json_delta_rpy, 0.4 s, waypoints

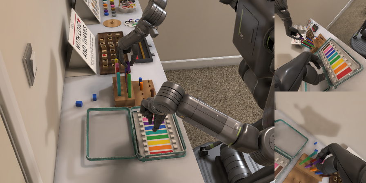R 532 -39 194, 0 0 -100, 100 5 0, 6, tips 15 36 124, 24 57 126, 6 56 126, -10 41 58, -22 41 52. L 463 264 134, 17 1 -98, -4 100 0, 20, tips 15 -29 125, 24 -64 125, 6 -64 125, -10 -41 66, -21 -39 60. Base. Camera 573 1014 851, -6 -79 -61, -100 8 -1

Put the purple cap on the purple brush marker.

{"right": {"position": {"x": 0.5, "y": -1.0, "z": -24.4}, "rotation": {"roll": -0.3, "pitch": -0.4, "yaw": 0.0}, "thumb": {"thumb_x": -0.1, "thumb_y": -1.2, "thumb_z": 0.1}, "index": {"index_x": 0.0, "index_y": 1.0, "index_z": 0.1}, "middle": {"middle_x": 0.1, "middle_y": 1.1, "middle_z": 0.1}, "ring": {"ring_x": 0.0, "ring_y": -0.8, "ring_z": 0.0}, "little": {"little_x": 0.7, "little_y": -0.8, "little_z": 0.5}}, "left": {"position": {"x": 0.1, "y": -0.2, "z": -0.1}, "grip": 0.20, "thumb": {"thumb_x": 0.1, "thumb_y": 0.0, "thumb_z": 0.0}, "index": {"index_x": 0.1, "index_y": 0.2, "index_z": -0.4}, "middle": {"middle_x": 0.0, "middle_y": 0.7, "middle_z": -0.4}, "ring": {"ring_x": -0.1, "ring_y": 0.3, "ring_z": -0.4}, "little": {"little_x": -0.3, "little_y": 0.1, "little_z": -0.2}}, "base": {"forward": -0.2, "left": 0.2, "turn_left": 0.0}}
